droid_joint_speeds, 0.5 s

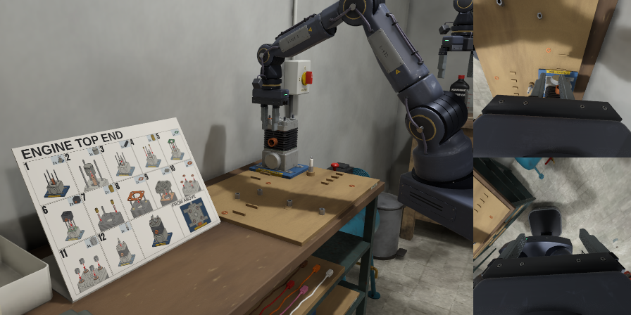R joints -14 5 20 99 -18 88 36, 340 -125 1209, 0 0 -100, 0 -100 0, 110. L joints 16 26 -19 78 -9 66 96, 449 489 1047, 0 0 -100, 81 59 0, 26. Torso joints 576. Base. Camera -725 959 1298, 92 -28 -27, -29 -96 0

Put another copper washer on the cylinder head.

[0.00, 0.00, 0.00, 0.00, 0.00, 0.00, 0.00, 0.00, 0.29, 0.21, 0.15, 0.26, -0.04, -0.52, -0.87, 0.76, 0.000, 0.000, 0.000, 0.000]
